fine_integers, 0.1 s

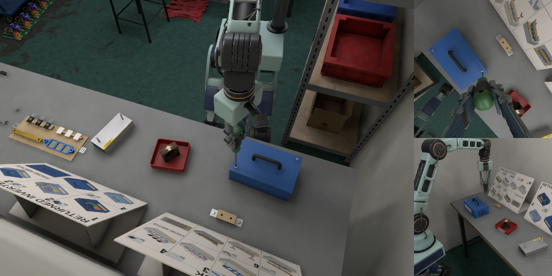R 579 36 249, 0 0 -100, 82 -57 0, 30. Base. Camera 976 63 875, -52 -14 -84, -18 98 -5
57865,3597,24936,-27830,-14540,-68,3040,0,0,0

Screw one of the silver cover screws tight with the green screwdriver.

58018,3584,25044,-23743,-20572,-110,5,-18,-19,1
